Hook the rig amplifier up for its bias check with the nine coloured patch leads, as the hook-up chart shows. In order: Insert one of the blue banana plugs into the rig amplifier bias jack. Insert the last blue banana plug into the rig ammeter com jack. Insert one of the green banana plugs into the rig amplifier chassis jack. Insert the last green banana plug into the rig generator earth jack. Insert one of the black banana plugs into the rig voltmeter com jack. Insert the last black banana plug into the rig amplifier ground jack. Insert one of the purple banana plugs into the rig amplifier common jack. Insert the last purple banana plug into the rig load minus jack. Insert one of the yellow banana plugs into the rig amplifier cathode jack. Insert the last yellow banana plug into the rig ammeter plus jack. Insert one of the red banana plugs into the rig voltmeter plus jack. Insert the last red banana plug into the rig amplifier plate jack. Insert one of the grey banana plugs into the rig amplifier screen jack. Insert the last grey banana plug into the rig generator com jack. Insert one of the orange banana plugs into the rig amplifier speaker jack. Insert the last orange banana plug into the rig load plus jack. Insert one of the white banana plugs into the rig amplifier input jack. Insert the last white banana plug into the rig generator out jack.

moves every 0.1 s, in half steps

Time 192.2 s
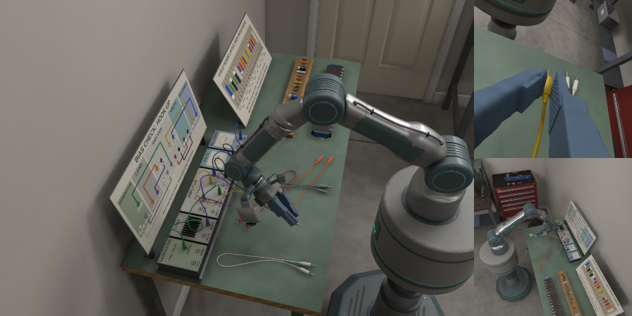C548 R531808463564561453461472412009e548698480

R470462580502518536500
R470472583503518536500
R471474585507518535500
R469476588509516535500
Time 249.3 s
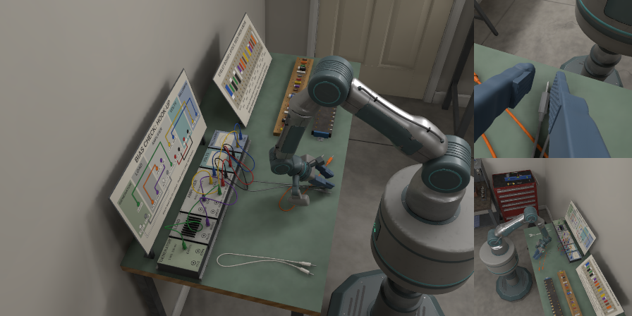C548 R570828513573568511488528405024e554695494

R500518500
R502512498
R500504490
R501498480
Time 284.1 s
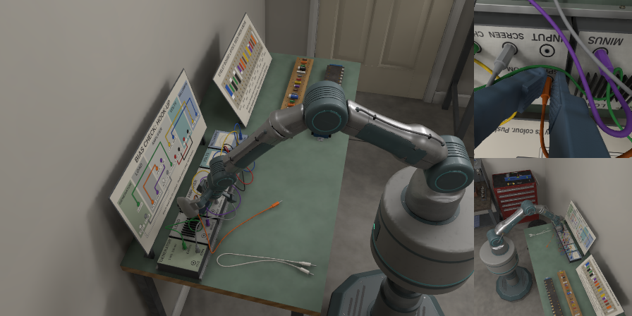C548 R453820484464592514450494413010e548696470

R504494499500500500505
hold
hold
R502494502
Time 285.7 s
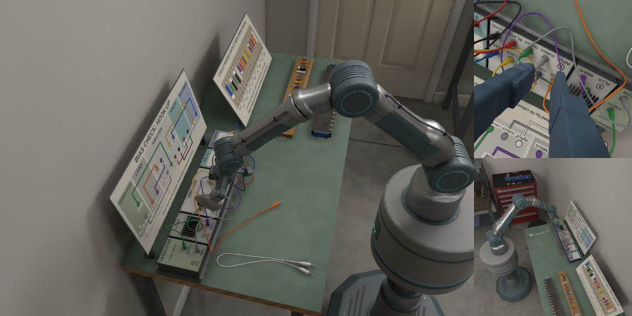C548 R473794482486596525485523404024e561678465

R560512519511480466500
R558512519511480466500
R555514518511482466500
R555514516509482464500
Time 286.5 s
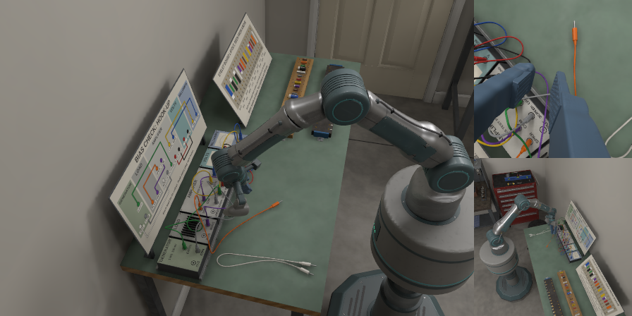C548 R495800489523590538525532409024e556683464

R553512516504484463500
R553512516504486463508
R551512518502486463500
R549514517502486461500
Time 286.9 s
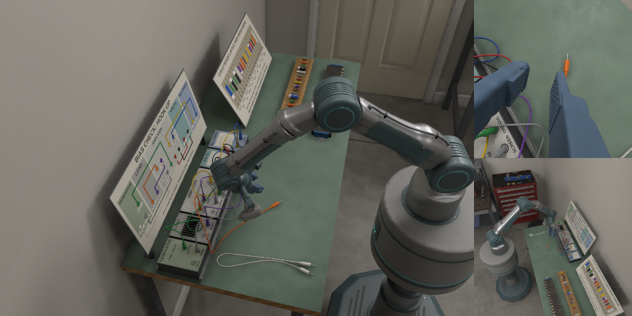C548 R504803492538582544541527413030e552689464

R549516517502488461500
R547520515502490461500
R545524513500490462500
R540528512498490460500
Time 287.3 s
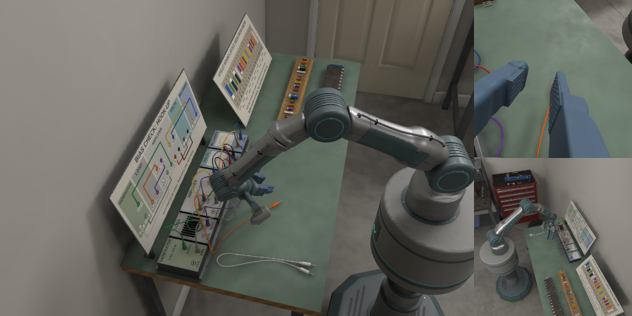C548 R514807495556567549555513418032e546698464

R534536511498490460500
R526544508498490462500
R514552502498488462500
R508554499498490464500
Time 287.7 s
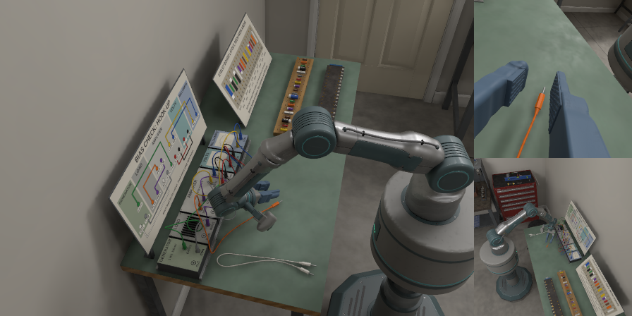C548 R519816496569551552563495422032e539713463

R504550497498492472500
R502542500499494482500
R502524500
hold
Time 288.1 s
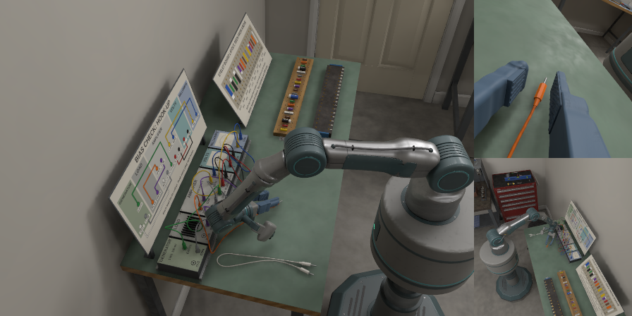C548 R519825496573540555564485425032e535728462

hold
hold
R507506505500502500489
R509514507500502500488
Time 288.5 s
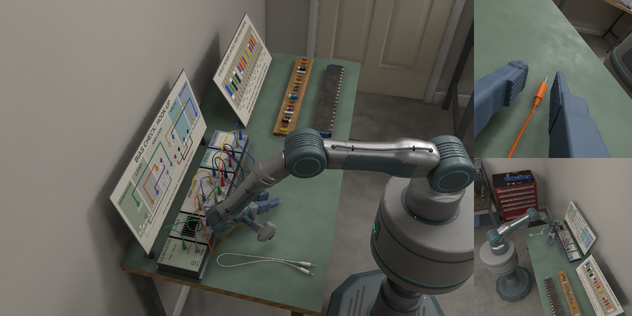C548 R519826496573540555564486425031e535728462

R509520509
R507518505
R505516505
R503510506498500500497
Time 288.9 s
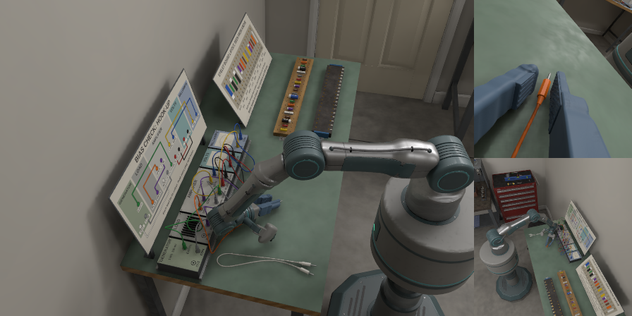C548 R520830497574540555564485424020e535731463

R501506506
R503506504
hold
R502506502500500500484
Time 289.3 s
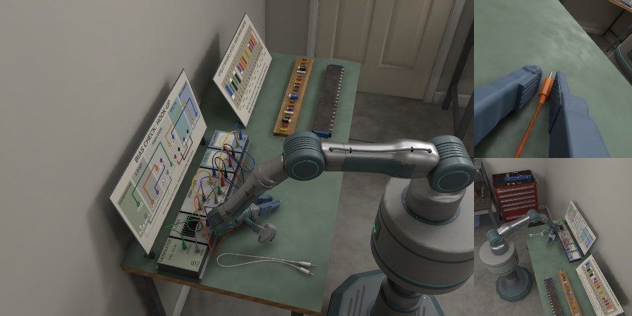C548 R520831498574540554564485424015e534732463

hold
hold
R504504499
hold
hold
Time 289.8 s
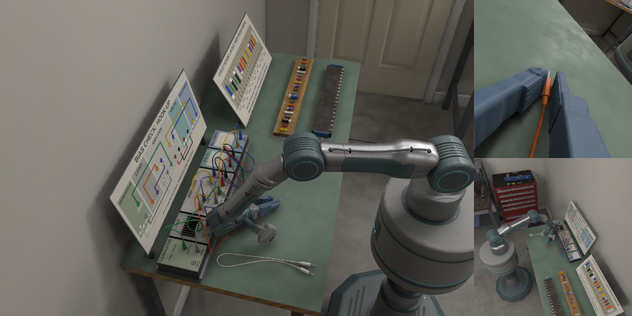C548 R520831498574540555564485424009e534733463

R504484499499500504500
R502462498500502510500
R500440498501504520500
R498436500501506530500
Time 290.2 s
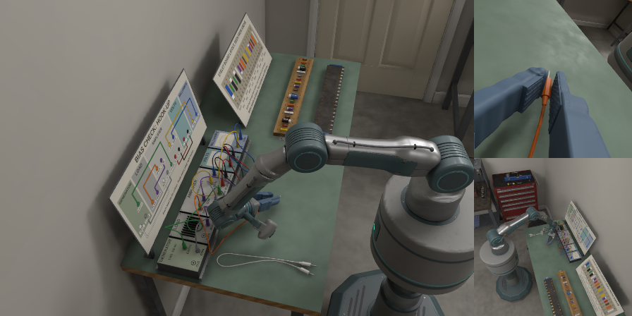C548 R520823497570546554564492424009e536724463

R496436499500508536500
R491440493500508538500
R484446486500508538500
R477454479500506536500
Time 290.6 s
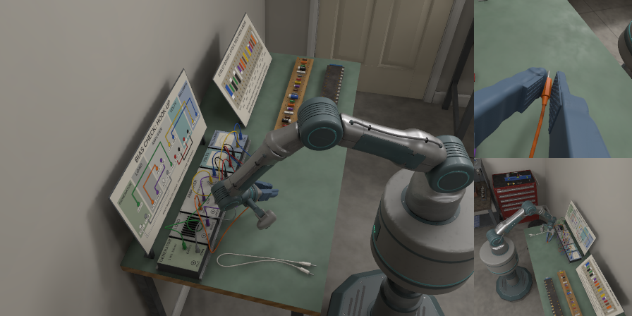C548 R517812495558564550560508420009e543703464

R472460476498506537500
R470466474498506537500
R467472473498508539500
R465478471496508539500
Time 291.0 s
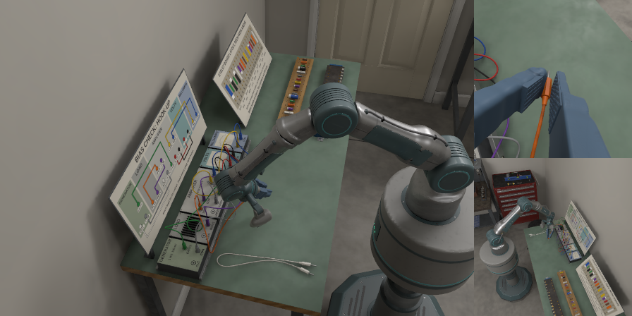C548 R510806490542577547552522417009e551691462

R463480469494510537500
R463480467494510537500
R461482468494510537500
R463482467491512536500
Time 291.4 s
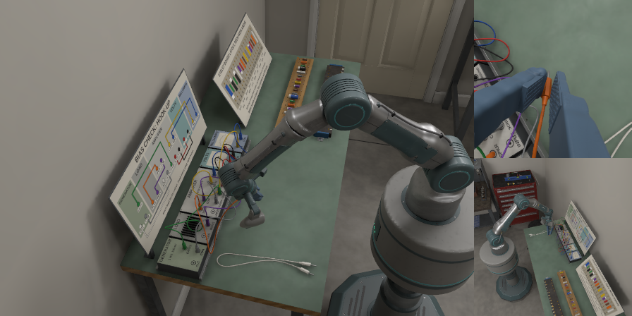C548 R502803483524588542539531413009e556683460

R463482469489512536500
R461482470489514536500
R461482468489514536500
R461482468489514534500
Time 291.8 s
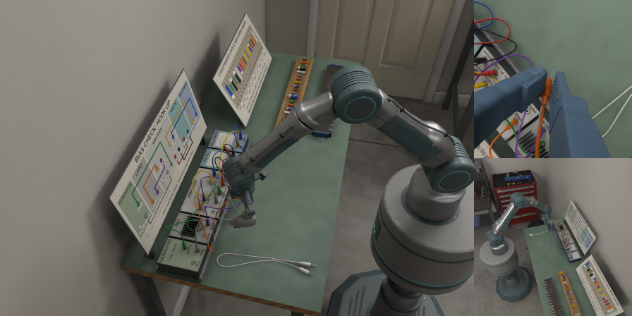C548 R493800476506594534522532408009e562677460

R461482468487514532500
R461482468485516533500
R461480468485516533500
R461482468485516533500
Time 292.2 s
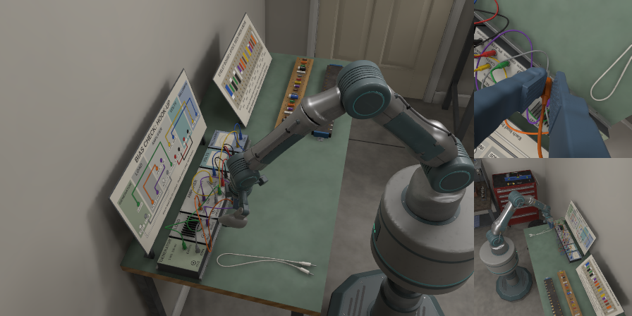C548 R486797470490596526507527404009e565674459

R459482468483516531500
R459484468480518529500
R459488468480518529500
R459492468480518529500
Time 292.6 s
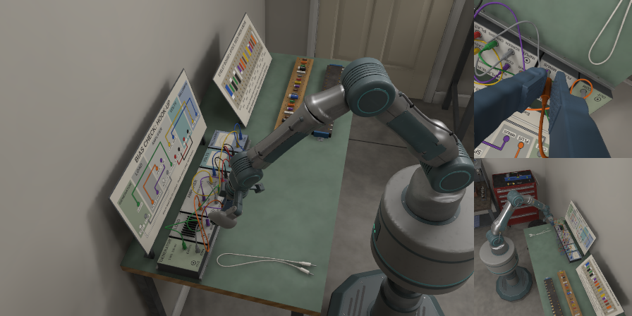C548 R476795463471594515488512401009e568672459

R457506472480518527500
R458522478479520523500
R468544491482516517500
R480556499485512510500
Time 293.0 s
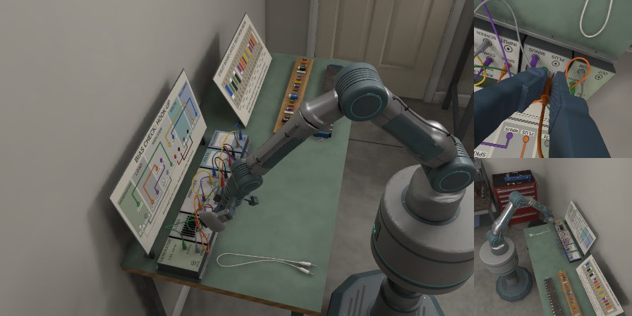C548 R468801459459591508475497403009e564675459

R490560503492508503500
R490554502498504498500
R482546499
R471536496
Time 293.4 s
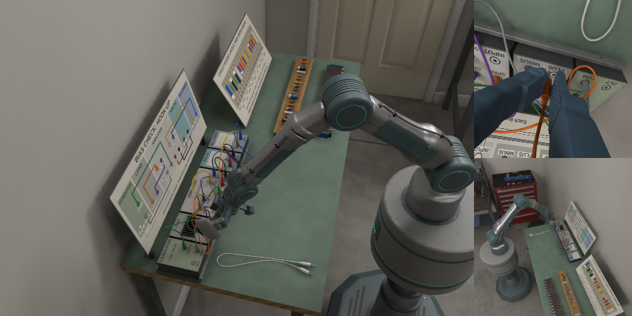C548 R464812459460591507472495404009e557682459

R465520493500500502500
R465504493499498504500
R477494495
hold
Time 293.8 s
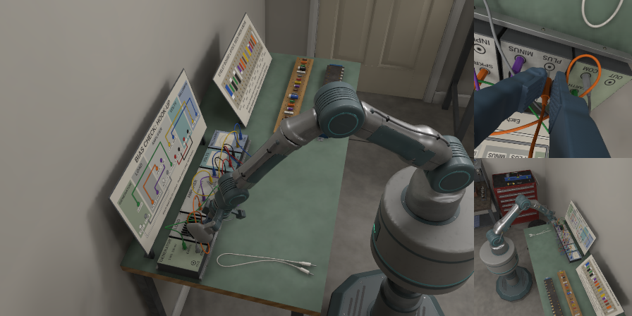C548 R458814458459591506473494404009e553688459

R502496502500500502500
hold
hold
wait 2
R504502501
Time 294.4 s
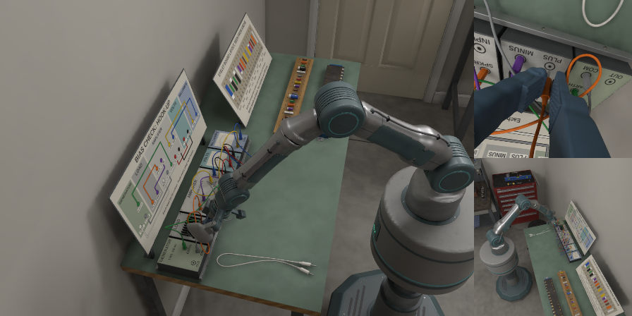C548 R458813458458591506473494404009e553688459

R504506499
R504508499
R502508500
R502512502
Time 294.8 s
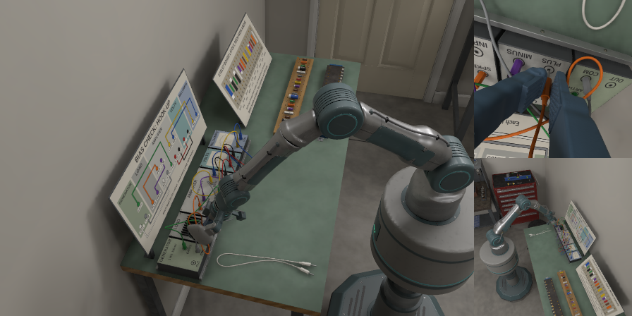C548 R458815458458591506473494404009e552689458

R502516502
R502518502
R502522502
R502526502500500498500
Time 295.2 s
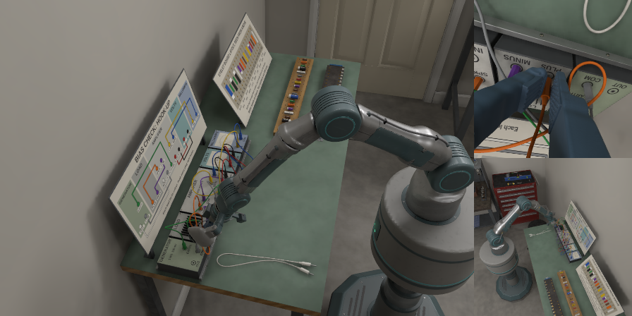C548 R458819458458590506473494404009e551691458

R502524502499500494500
R504524501
R504518501
R504504501
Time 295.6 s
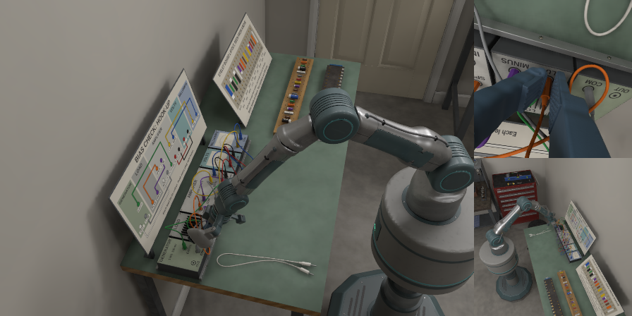C548 R458820458459591506473495404009e550692458

R506496501
R506494501
hold
hold
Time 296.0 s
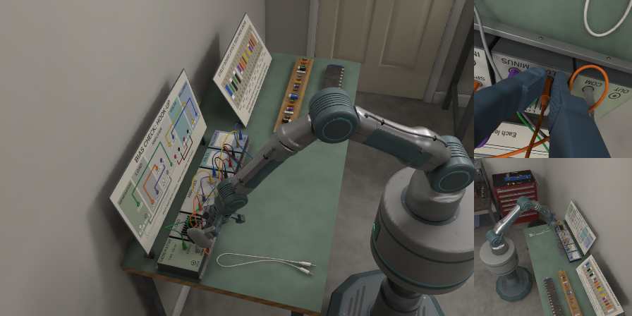C548 R458820458460592506473495404010e550692458

R504494501500502500510
R502494500500502500506
hold
hold
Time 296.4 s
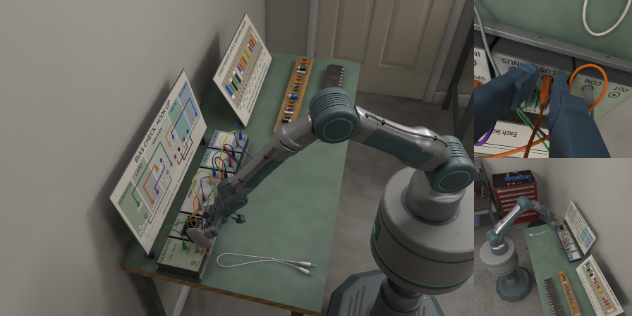C548 R458820457461592506473495404018e550692458

R504498501
hold
R506486501
R510468498
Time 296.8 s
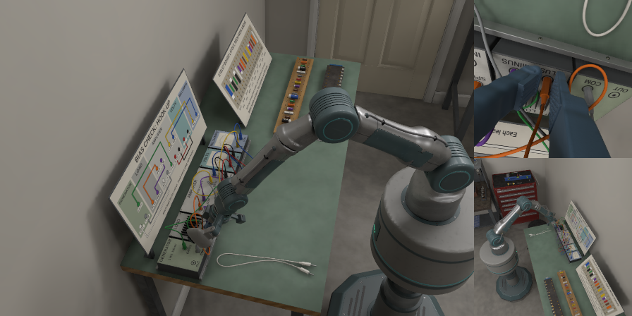C548 R458819458461592506473495404016e551691458

R520440497
R529418493500500498500
R541404492501500492508
R551402490502500484500
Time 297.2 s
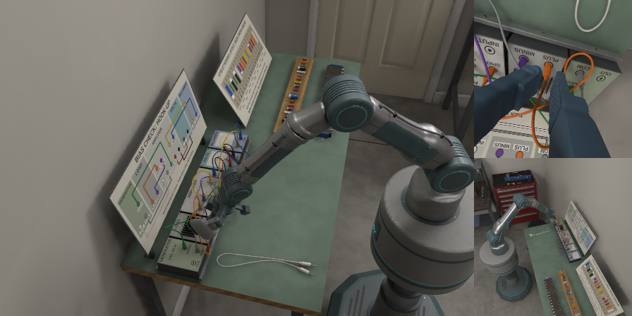C548 R463805456462592507473495404016e559681458

R567418486500500476500
R586448479499498468500
R595478475497496464500
R595500473496496460500
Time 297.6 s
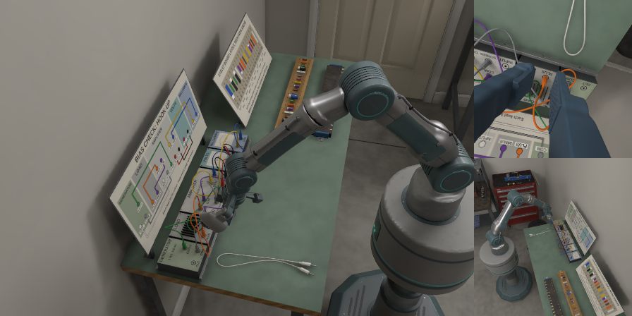C548 R479794452480598506473500404024e567672457

R589512476496496460500
R585518475494496460500
R583518477492496461500
R582516477492496459500
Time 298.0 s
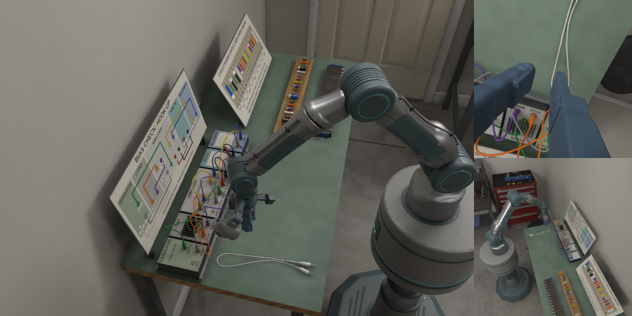C548 R494796448503600503476503403024e566673456

R580516478490494459500
R576516478490494461500
R576518478488496461500
R572516479488498461500
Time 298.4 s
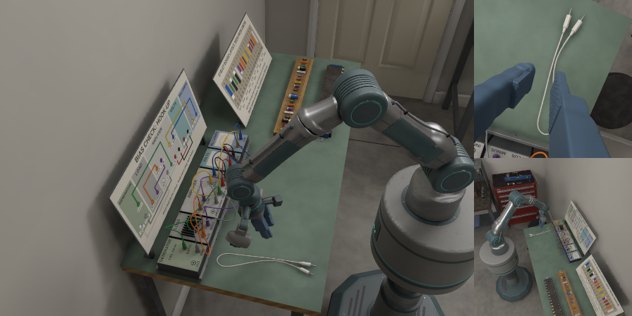C548 R509800444529596498481503402024e562677455

R570516481488498461500
R568516483486496462500
R566516482486498462508
R562516482486498464500
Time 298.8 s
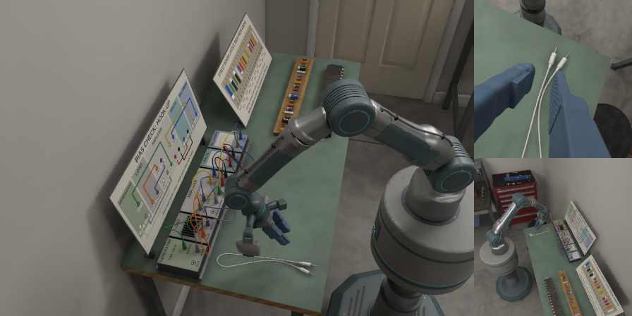C548 R524804439555583490483499401024e556684454

R558520485486500464500
R555524488484500464500
R547534489484502464500
R539542490484502464500
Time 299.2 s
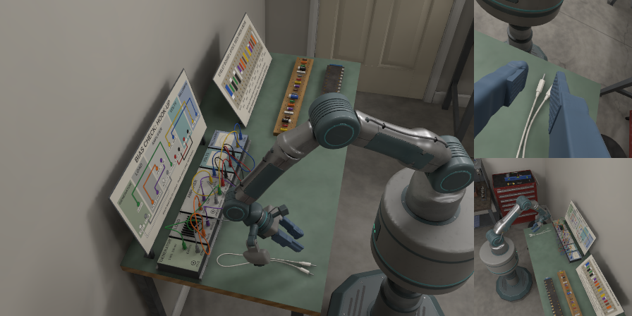C548 R534809436574565482483493402032e549695455

R529552493484504464500
R518558499483506468500
R510556500484506474500
R508548501487506484500
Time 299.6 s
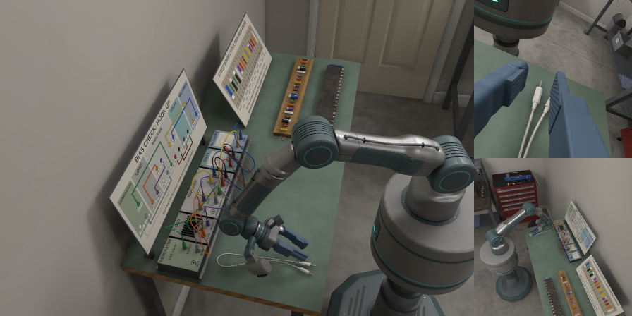C548 R538820435586545474477487403032e539715457

R506534501493504491500
hold
R502502500500500500500
hold
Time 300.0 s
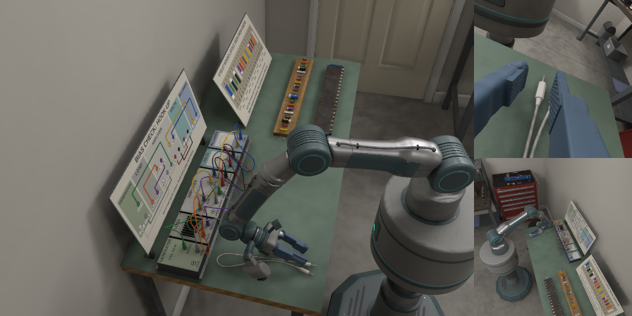C548 R538825435587540471475485404032e537721458

hold
R509506505500500500484
R513512506
R513516504
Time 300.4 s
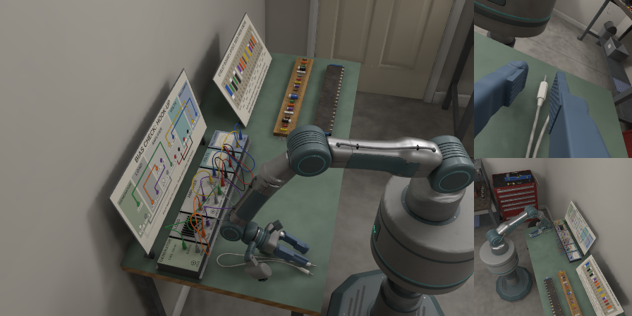C548 R539827436587540471475485404032e537722458

R508512501
R507508503
R505504507
R506504511
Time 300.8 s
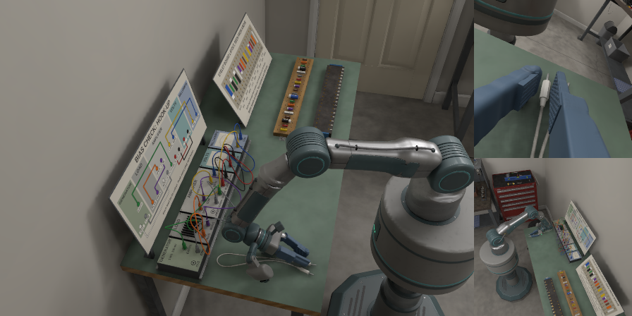C548 R540829436587540471475485404016e536723458

R505506509
R505508505
R505508503
R504506501
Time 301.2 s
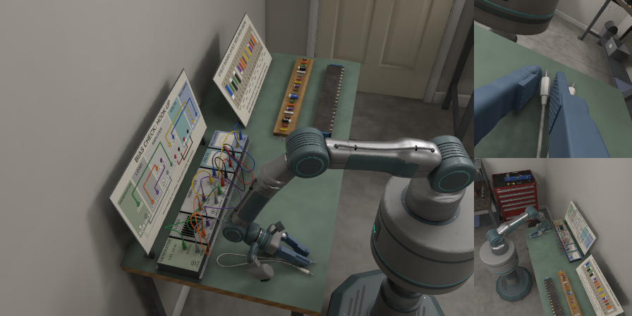C548 R541830437587540471475485404015e536724459

hold
R502504500500500502485
hold
hold
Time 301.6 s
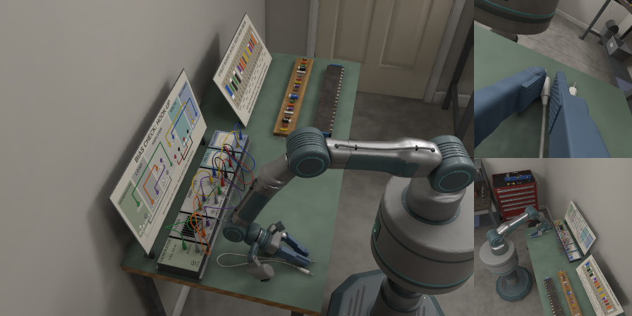C548 R541831437587540472475486404010e536724459

R502502500
hold
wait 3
R500480500501500504500
R496454503505498509500
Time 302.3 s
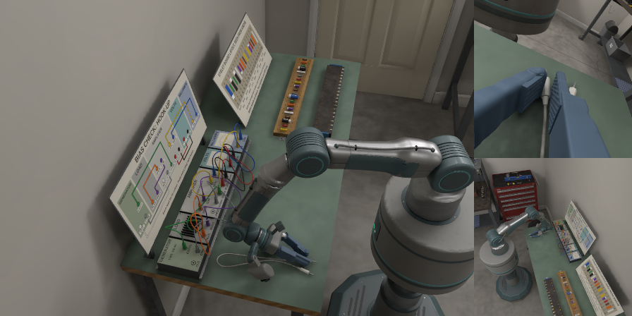C548 R541830437587541471475485404010e536724459

R495426505511498519500
R493416507516498528500
R482418513517500534500
R471428521516500536500
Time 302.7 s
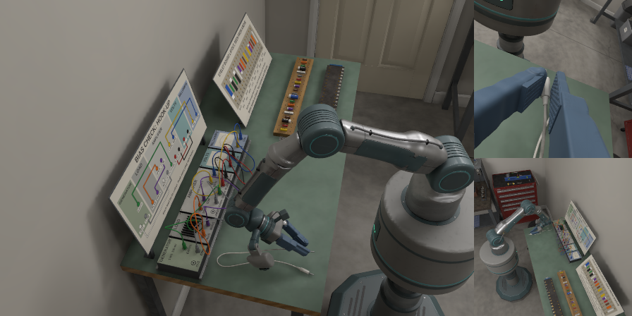C548 R538815439578558477478491403010e545701458

R460442528516504536500
R455452533516506536500
R449462536515508534500
R445468537516508536500
